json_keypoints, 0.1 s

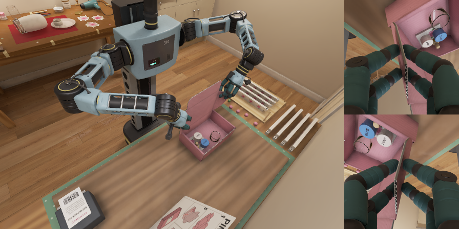R 460 -142 194, -5 50 -86, -87 -45 -21, 2, tips 19 -10 129, 19 8 131, -19 6 130, -19 -9 132. L 459 146 194, -6 -50 -86, 86 -46 21, 0, tips 19 5 130, 19 -9 131, -19 -5 130, -19 9 131. Base. Camera 741 -487 782, -45 45 -77, 65 76 6
{"right": {"points": [465.7, -201.7, 297.4, 469.0, -136.8, 196.0, 450.2, -146.5, 191.5], "thumb": [18.7, -9.6, 129.4], "index": [18.6, 8.2, 130.9], "middle": [-18.6, 5.9, 130.1], "ring": [-18.6, -8.9, 131.5]}, "left": {"points": [466.4, 206.3, 297.9, 468.0, 141.7, 196.3, 450.8, 151.0, 192.1], "thumb": [18.7, 5.4, 129.8], "index": [18.6, -8.6, 130.7], "middle": [-18.6, -5.0, 129.7], "ring": [-18.6, 8.8, 130.8]}, "base": [0.0, 0.0, 0.000]}

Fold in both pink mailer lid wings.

{"right": {"points": [495.9, -186.5, 297.4, 475.5, -124.5, 196.2, 462.6, -139.1, 191.8], "thumb": [18.7, 1.0, 124.5], "index": [18.6, -13.5, 118.5], "middle": [-18.6, -13.5, 119.1], "ring": [-18.6, 14.6, 118.5]}, "left": {"points": [496.0, 190.2, 298.0, 474.8, 128.6, 196.7, 462.1, 143.4, 192.3], "thumb": [18.7, -5.2, 124.1], "index": [18.6, 14.6, 117.8], "middle": [-18.6, 11.6, 119.8], "ring": [-18.6, -14.1, 117.7]}, "base": [0.0, -0.1, 0.000]}
